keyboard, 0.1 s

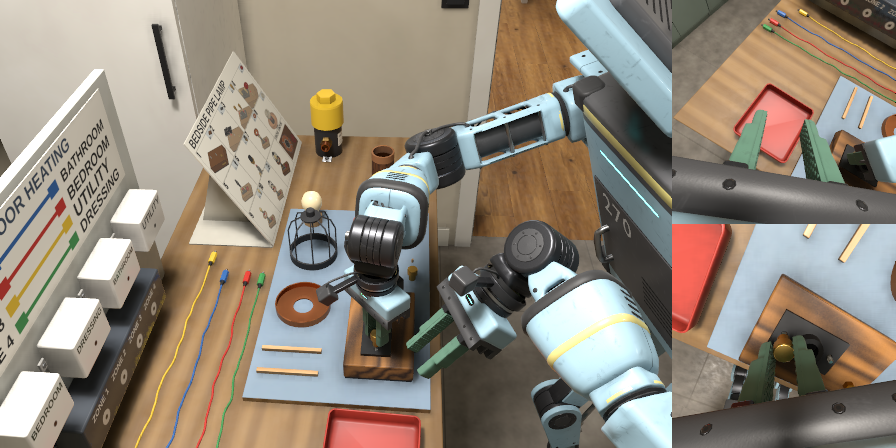R 34 828 704, 0 100 0, -59 0 80, 19. L 88 688 543, -69 71 -17, -24 0 97, 35. Base. Camera 927, -3 64 77, 100 4 0

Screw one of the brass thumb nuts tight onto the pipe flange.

R> f3 x10
